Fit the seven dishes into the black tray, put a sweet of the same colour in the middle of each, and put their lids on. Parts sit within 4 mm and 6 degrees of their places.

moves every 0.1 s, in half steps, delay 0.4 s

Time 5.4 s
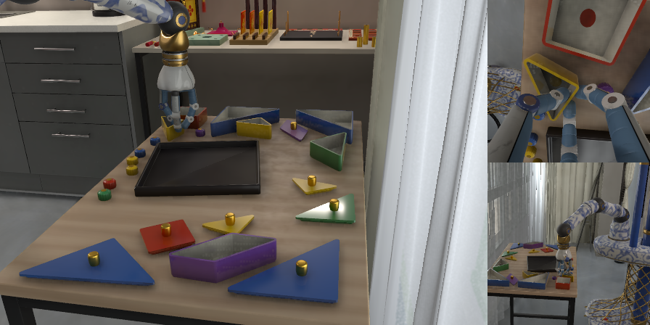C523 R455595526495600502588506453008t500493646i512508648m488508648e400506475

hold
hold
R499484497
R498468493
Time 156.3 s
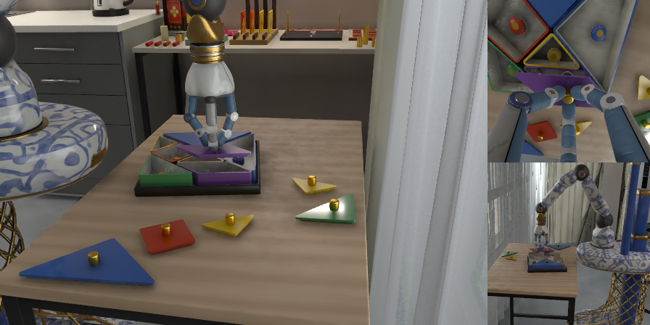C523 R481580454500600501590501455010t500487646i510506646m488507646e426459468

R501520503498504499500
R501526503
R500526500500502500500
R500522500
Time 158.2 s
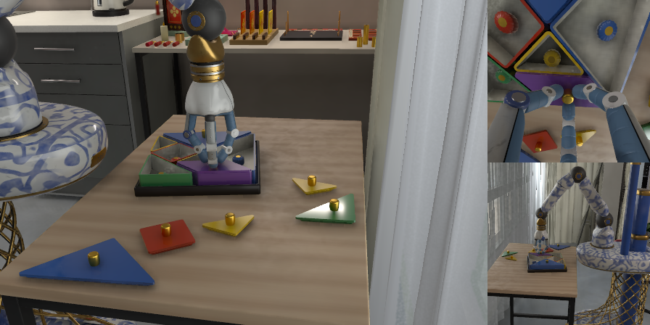C523 R481588454500600500589500454017t500483646i513507647m485508646e431462468

R500478500
R509462492
R527452484
R551458468500502500500
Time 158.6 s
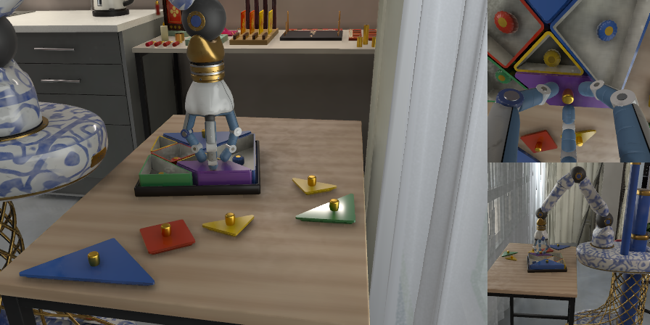C523 R481588454500600500589500454031t500476646i520512647m480512646e431462468

R574474455
R587488447500502500500
R592496445500504500500
R592500446
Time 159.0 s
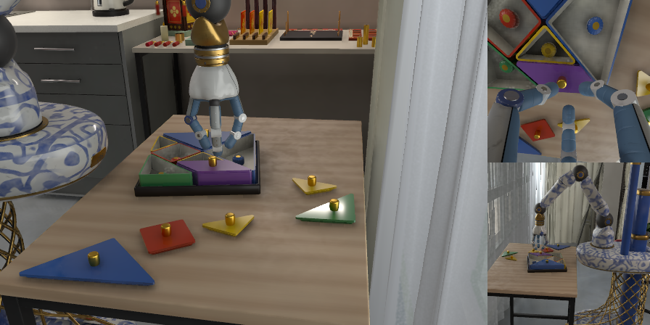C523 R485579451500600500589500454031t500476646i520512647m480512646e428460468

R592500446
R592504445501502498500
R592510445499504497500
R587522449
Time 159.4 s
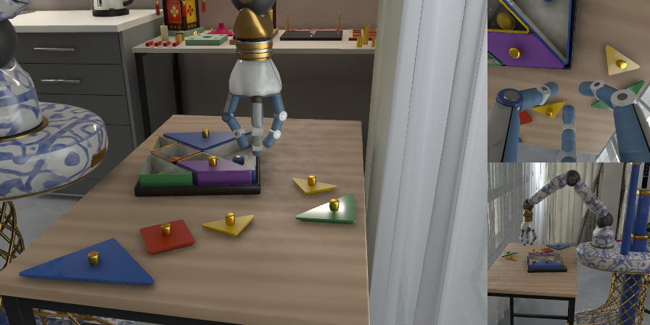C523 R503577441499600500588501452031t500476646i520512647m480512646e438468463

R573538459498502499500
R550544470
R527542484
R510528495
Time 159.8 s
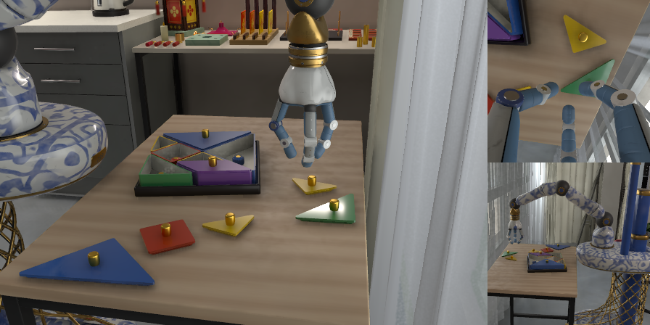C523 R524578429499600500587501450031t500476646i520512647m480512646e451484456

R502512501501500498500
hold
hold
R500510500501500498500t500502501i497498500m502499500
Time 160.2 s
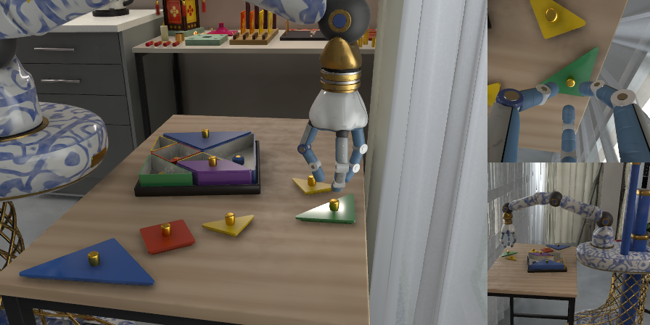C523 R533587424498600500586501450031t500476646i520512647m480512646e459501450

R502520501t500504501i495497500m504498500
R500530500501500498500t500504500
R502534501t500506500i495497500m504498500
R500530500t500506500i495497500m504498500
